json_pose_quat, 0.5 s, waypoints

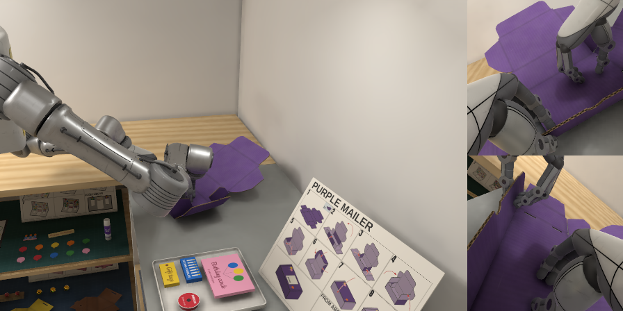R 594 -43 18, 0 0 -100, 24 97 0, 26, tips 15 29 134, 25 71 135, 6 71 134, -11 74 131. L 502 81 48, 0 -17 -98, -100 2 0, 5, tips 16 -37 133, 23 -59 134, 5 -59 133, -12 -59 131. Base. Camera 4 -1250 817, 49 76 -43, 85 -52 3
{"right": {"position": [0.594, -0.043, 0.018], "rotation": [0.002, -0.121, -0.993, 0.002], "gripper": 0.026, "thumb": [0.015, 0.029, 0.134], "index": [0.025, 0.071, 0.135], "middle": [0.006, 0.071, 0.134], "ring": [-0.011, 0.074, 0.131]}, "left": {"position": [0.502, 0.081, 0.048], "rotation": [0.061, 0.698, -0.711, 0.062], "gripper": 0.005, "thumb": [0.016, -0.037, 0.133], "index": [0.023, -0.059, 0.134], "middle": [0.005, -0.059, 0.133], "ring": [-0.012, -0.059, 0.131]}, "base": [0.000, 0.000, 0.000]}

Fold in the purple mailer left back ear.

{"right": {"position": [0.592, -0.044, 0.009], "rotation": [0.002, -0.121, -0.993, 0.000], "gripper": 0.025, "thumb": [0.015, 0.032, 0.133], "middle": [0.006, 0.073, 0.135]}, "left": {"position": [0.530, 0.120, 0.115], "rotation": [0.053, 0.690, -0.721, 0.030], "gripper": 0.030, "thumb": [0.014, -0.027, 0.134], "index": [0.024, -0.073, 0.135], "middle": [0.006, -0.073, 0.135], "ring": [-0.012, -0.075, 0.132]}}
